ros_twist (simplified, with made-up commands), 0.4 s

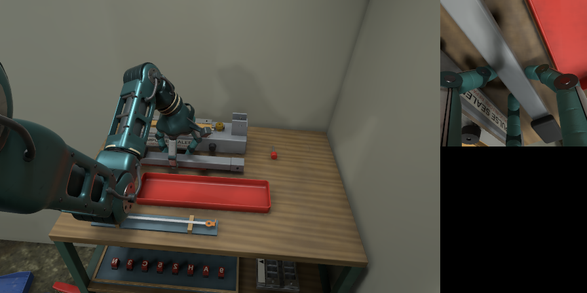R 532 -109 31, -4 3 -100, -43 90 5, 43, tips 0 -31 152, 22 13 155, -28 16 153. Base. Camera -88 -204 574, 78 -3 -63, 0 -100 4

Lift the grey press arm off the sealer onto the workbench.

twist: {linear: {x: 0.000, y: 0.000, z: -0.002}, angular: {x: 0.00, y: 0.00, z: 0.00}}
gripper: {position: 0.042}
thumb: {thumb_x: 0.000, thumb_y: -0.015, thumb_z: 0.003}
index: {index_x: 0.048, index_y: 0.027, index_z: 0.021}
middle: {middle_x: -0.019, middle_y: 0.010, middle_z: 0.005}
cmd_vel: {linear: {x: 0.000, y: 0.000}, angular: {z: 0.000}}
